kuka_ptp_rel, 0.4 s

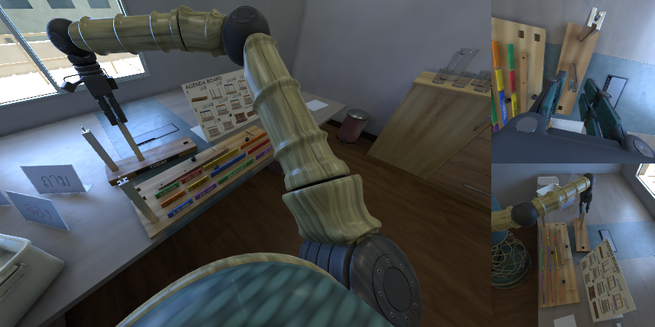R joints 121 17 67 74 -58 -86 -42, 849 5 250, 1 1 -100, 100 3 1, 34. Torso joints 442. Camera 116 -49 545, 58 -43 -69, -59 -81 0

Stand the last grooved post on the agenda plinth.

PTP_REL {A1 4.20, A2 1.54, A3 1.40, A4 4.66, A5 2.26, A6 -2.08, A7 2.50}
